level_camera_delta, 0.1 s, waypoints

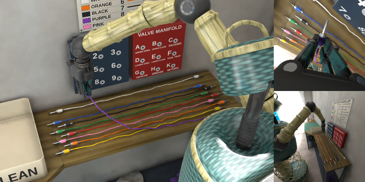R -216 1023 1221, -3 100 3, 76 0 65, 14. Base. Camera 2007, 1 64 77, 100 -1 0

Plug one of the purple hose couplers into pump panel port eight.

R553522531500531500493 B499500500
